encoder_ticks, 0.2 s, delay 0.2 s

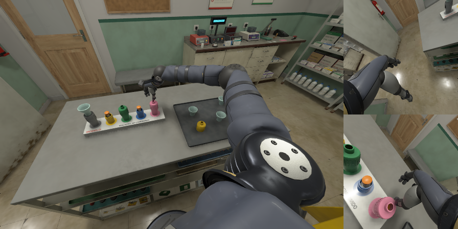R joints 91 55 -101 81 71 -48 36, 668 -356 118, 0 0 -100, 100 -2 0, 50, tips 14 21 123, 24 87 126, 6 86 126, -10 40 66, -21 39 59. L joints -30 69 73 118 85 -98 7, 351 504 295, 0 0 -100, -100 0 0, 96, tips 15 12 123, 21 -106 124, 4 -106 125, -13 -107 122, -28 -104 102. Torso joints 725. Base. Head -41 45. Camera 114 -54 579, 54 -46 -70, -65 -76 0
3082,2672,904,2964,2857,1503,2458,50,14,21,123,24,87,126,6,86,126,-10,40,66,-21,39,59,1710,2828,2875,3389,3012,935,2131,96,15,12,123,21,-106,124,4,-106,125,-13,-107,122,-28,-104,102,725,0,0,2048,1586,2557

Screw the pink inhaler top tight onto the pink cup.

3077,2731,911,3025,2903,1522,2352,70,12,1,123,24,87,126,6,87,126,-10,40,66,-21,39,59,1711,2824,2878,3390,3013,931,2129,96,15,12,123,21,-106,124,4,-106,125,-13,-107,122,-28,-104,102,725,0,0,2047,1586,2557
